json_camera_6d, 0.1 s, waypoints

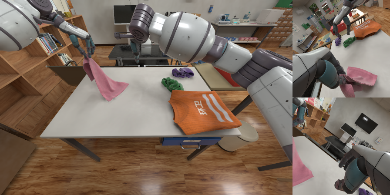R -61 -256 606, -2 51 86, -16 -85 50, 47, tips 21 24 153, 31 91 156, 6 91 155. L -365 -270 611, 1 70 72, -95 24 -21, 1, tips 20 -44 154, 29 -65 156, 6 -66 153. Base. Head 0 46. Camera 1355, 0 -70 -72
{"right": {"position": [-0.061, -0.256, 0.606], "rotation": [-0.986, 0.129, -0.104, -0.163, -0.851, 0.498], "gripper": 0.047, "thumb": [0.021, 0.024, 0.153], "index": [0.031, 0.091, 0.156], "middle": [0.006, 0.091, 0.155]}, "left": {"position": [-0.365, -0.270, 0.611], "rotation": [0.318, 0.675, -0.666, -0.948, 0.237, -0.213], "gripper": 0.001, "thumb": [0.020, -0.044, 0.154], "index": [0.029, -0.065, 0.156], "middle": [0.006, -0.066, 0.153]}, "base": [0.000, 0.000, 0.000], "head": [-0.001, 0.800]}

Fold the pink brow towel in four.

{"right": {"position": [-0.076, -0.244, 0.606], "rotation": [-0.970, 0.185, -0.158, -0.240, -0.831, 0.502], "gripper": 0.053, "thumb": [0.021, 0.021, 0.153], "index": [0.030, 0.095, 0.155], "middle": [0.006, 0.093, 0.155]}, "left": {"position": [-0.377, -0.264, 0.615], "rotation": [0.345, 0.671, -0.657, -0.939, 0.245, -0.242], "gripper": 0.000, "thumb": [0.024, -0.075, 0.141], "index": [0.029, -0.042, 0.146], "middle": [0.007, -0.060, 0.150]}, "base": [0.000, 0.000, 0.000], "head": [-0.002, 0.800]}
